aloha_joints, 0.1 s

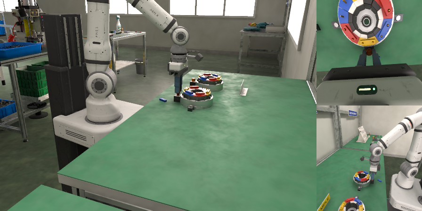R joints -34 -3 133 0 49 24, 329 180 53, 0 0 -100, 17 -99 0, 16. Torso joints 365. Base. Camera 848 -796 389, -50 79 -35, 84 54 1
[-0.591, -0.053, 2.327, -0.003, 0.863, 0.421, 0.15, 0.365, 0.000, 0.000, 0.000]

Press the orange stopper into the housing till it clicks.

[-0.591, -0.044, 2.335, -0.003, 0.847, 0.421, 0.00, 0.365, 0.000, 0.000, 0.000]
